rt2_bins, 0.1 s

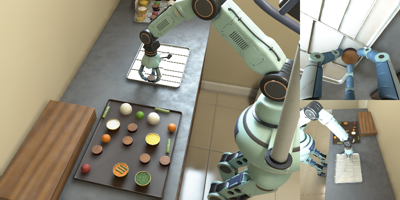R 533 -93 23, -1 0 -100, -13 99 0, 37, tips 0 -26 146, 23 13 146, -23 13 146. Base. Camera 55 933 1067, 29 -62 -73, -91 -42 -1

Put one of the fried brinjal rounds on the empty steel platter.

0 127 129 135 128 128 128 176 128 126 128 130 129 128 126 129 128 128 128 128
